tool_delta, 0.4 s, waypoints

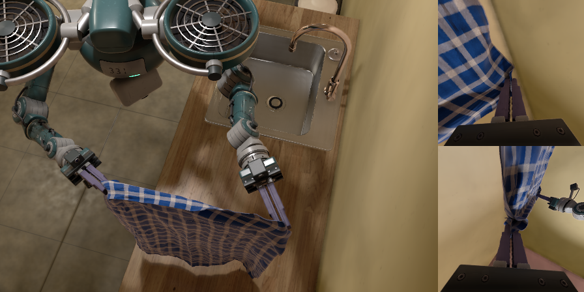R -248 873 328, 67 -42 -61, 67 0 74, 3. L 122 803 225, 30 -17 -94, 91 -25 34, 3. Camera 1458, 0 90 44, 100 0 0

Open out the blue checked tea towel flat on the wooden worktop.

R500498497501500500502 L502504501498501499502
